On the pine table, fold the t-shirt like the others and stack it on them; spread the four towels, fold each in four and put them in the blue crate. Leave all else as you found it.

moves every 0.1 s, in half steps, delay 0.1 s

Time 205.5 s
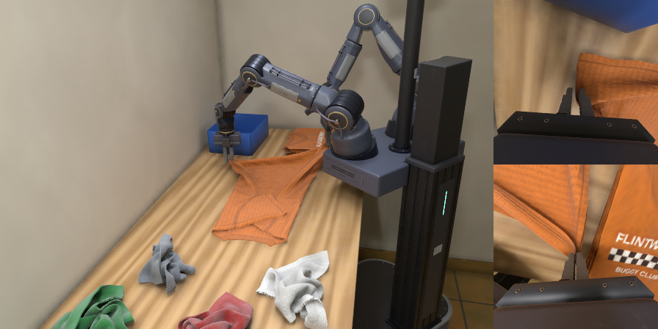C525 R576686685500600500493500600003e612558689 L469700684500600500599500490022e504591634

hold
hold
L502492501503500499507
L503478502507502500500
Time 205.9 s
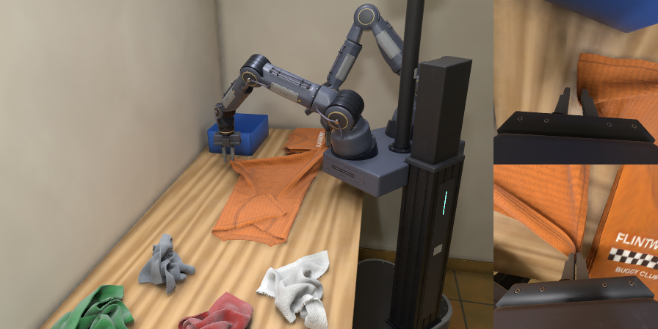C525 R576686685500600500493500600003e612558689 L469700684500600500599500490029e503591634

R503498499 L502462504511506498506
L504454505514508497500
L506454509514508497503
L511458519518512497500
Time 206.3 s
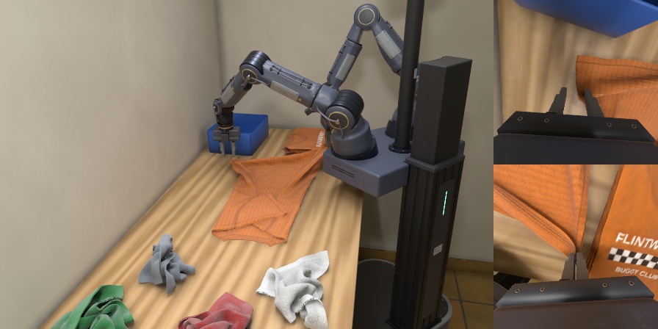C525 R576686685500600500493500600003e612558689 L470691685502600509599499485038e503586628

L513466528521516497500
L515474529518514497500
L516480527516512498500
L515486524513508499500e493508486
